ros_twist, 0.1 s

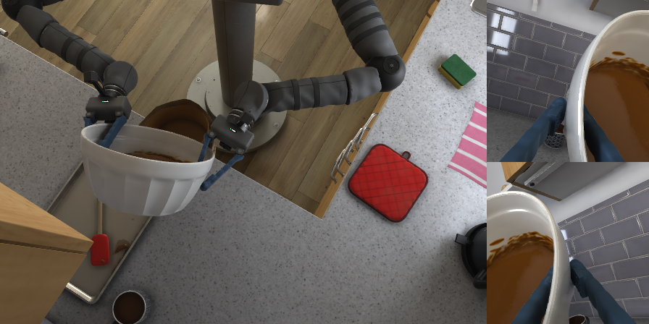R 645 -251 1192, 93 3 36, 8 -99 -13, 5. L 688 2 1189, 91 -40 11, -42 -90 11, 6. Camera 883 115 2120, -26 -2 -97, -10 100 0

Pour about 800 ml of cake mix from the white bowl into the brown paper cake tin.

right_twist: {linear: {x: 0.002, y: 0.002, z: 0.011}, angular: {x: -0.03, y: -0.24, z: 0.00}}
right_gripper: {position: 0.000}
left_twist: {linear: {x: 0.014, y: -0.007, z: 0.017}, angular: {x: -0.02, y: -0.33, z: 0.00}}
left_gripper: {position: 0.000}
